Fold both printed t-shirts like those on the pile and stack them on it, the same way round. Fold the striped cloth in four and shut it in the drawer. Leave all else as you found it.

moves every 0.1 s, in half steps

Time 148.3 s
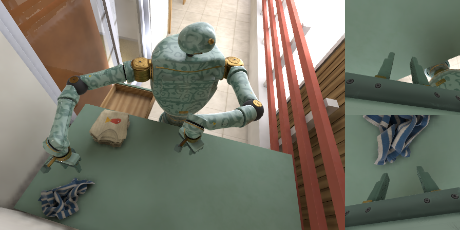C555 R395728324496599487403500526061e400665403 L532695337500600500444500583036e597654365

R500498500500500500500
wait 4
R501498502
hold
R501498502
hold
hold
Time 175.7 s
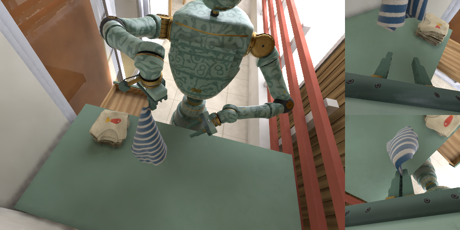C555 R492637351501600500440500580003e454597411 L534702365414547478475500597044e653675392

R489500502500526500500 L489504509499490503500
R492498503498526501500 L491506508498492504500
R492498503498526501500 L493506507498492504500
R489500502500526500500 L490506507501490504500
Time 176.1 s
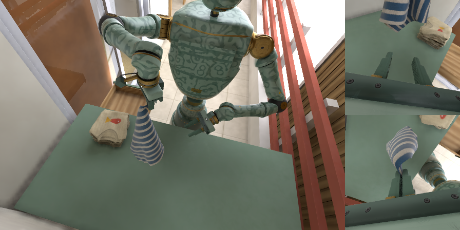C555 R491637352500600500457500590003e453596412 L532703367415544472469500595044e650681398

R488500501500526500500 L488504508499490503500
R491498501500520500500 L492504506499492503500
R497498502500514500500 L496502505499494503500
R498498501500508500500
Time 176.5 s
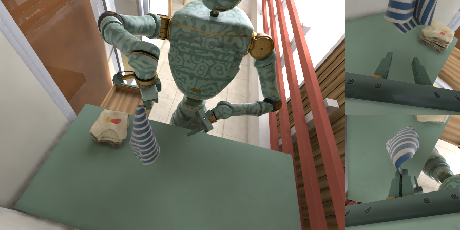C555 R489637352500600500469500595003e453595413 L531704368415542468464500593044e648686402

L498500501
hold
hold
hold
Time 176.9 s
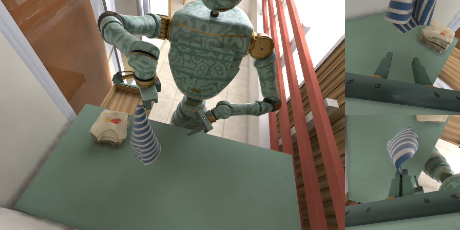C555 R489637352500600500471500596003e453595413 L530704368415542467464500593044e647686403

hold
hold
hold
hold
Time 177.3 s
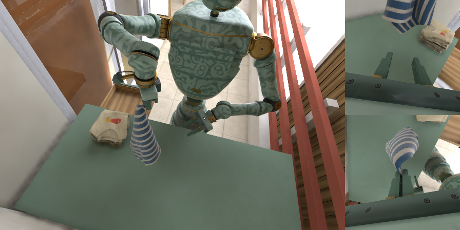C555 R489637352500600500471500596003e453595413 L530704368415542467464500593044e647686403

hold
hold
hold
hold
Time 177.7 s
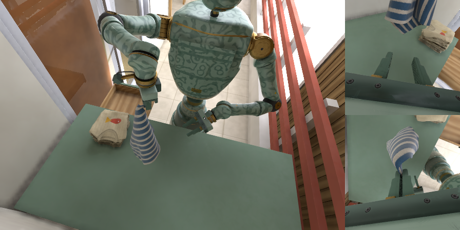C555 R489637352500600500471500596003e453595413 L530704368415542467464500593044e647686403

hold
hold
hold
hold
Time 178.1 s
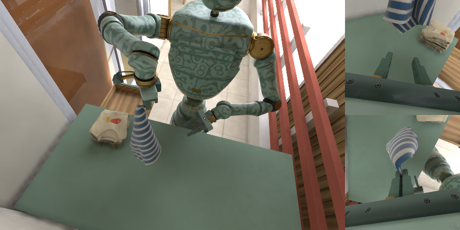C555 R489637352500600500471500596003e453595413 L530704368415542467464500593044e647686403

hold
hold
hold
hold
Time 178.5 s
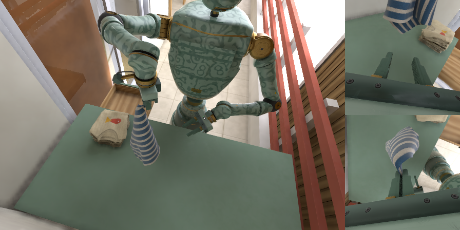C555 R489637352500600500471500596003e453595413 L530704368415542467464500593044e647686403

hold
hold
hold
hold
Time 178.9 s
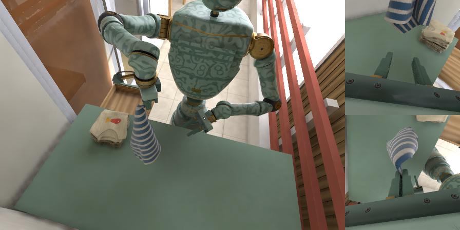C555 R489637352500600500471500596003e453595413 L530704368415542467464500593044e647686403

hold
hold
hold
hold
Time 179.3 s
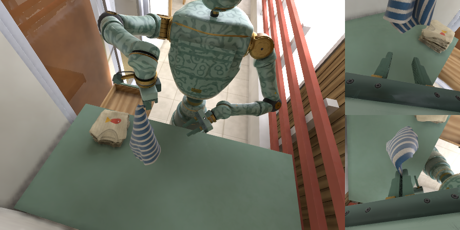C555 R489637352500600500471500596003e453595413 L530704368415542467464500593044e647686403

hold
hold
hold
hold
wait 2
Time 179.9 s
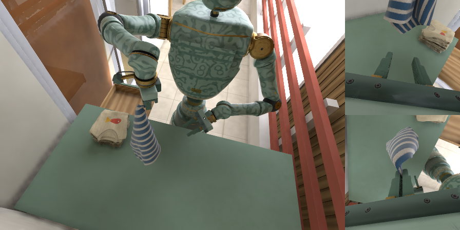C555 R489637352500600500471500596003e453595413 L530704368415542467464500593044e647686403

hold
hold
hold
R503492501 L499500503497500507493
R504482502499500503500 L497500502494500516500
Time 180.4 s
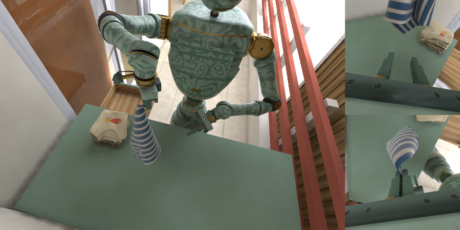C555 R489636352500600500470500596003e453594413 L530704368414539467464500593037e648687404

R505474504499500506500 L496500501491500523497
R507470503497500507500 L494498502489500527500
R507468503497500507500 L494500502488500529500
R507468503497500507500 L495500503488500529500
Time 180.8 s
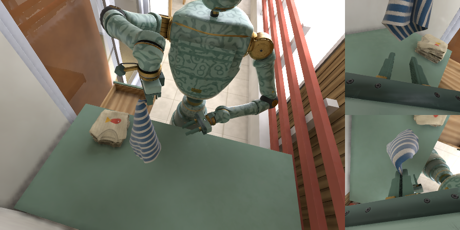C555 R490630352496600498470500595003e456590414 L529704368409521465464500593033e648690411

R506470501499498506500 L494498502488500529500
R506470501499498506500 L490496499489500531500
R506472501497500507500 L486494497489500531500
R505472504497500507500 L482492498488500529500
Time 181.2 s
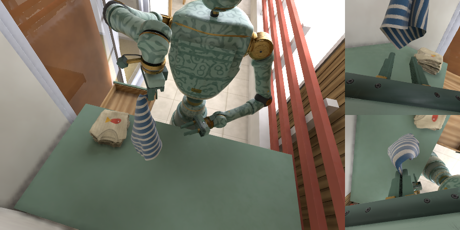C555 R491623352491599497469500595003e459585414 L526704368407494465465500594033e644695417

R508474504497498507500 L478488495488498529500
R507474503497498507500 L474486493488498529500
R506478501498500508500 L467484490488500529500
R506480501498500508500 L463482488490500528500
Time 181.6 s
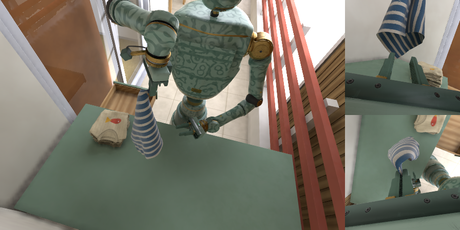C555 R493618353485599495468500595003e463582415 L520701366411471466464500593033e633699419

R508480502497500507500 L461482488490500528500
R507480503497498507500 L462482489490500528500
R507484503499498506500 L467484490492500524500
R504488502498500504500 L478488493494500516500
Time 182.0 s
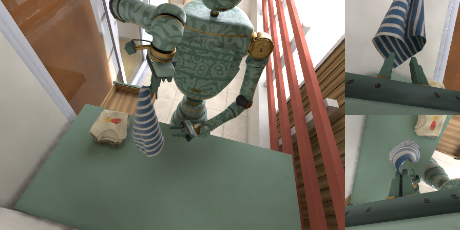C555 R494615353481598493467500594003e466579415 L513697363418452468464500593033e618700416

Re506488506 L491494497497500509500
L497496499
L499498503500500500500
hold
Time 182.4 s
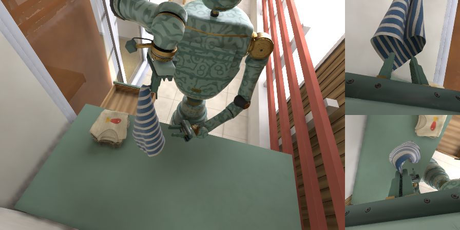C555 R494614353480598493467501595003e467577416 L512697363419450469464500593033e615700416

L500500500
hold
hold
hold
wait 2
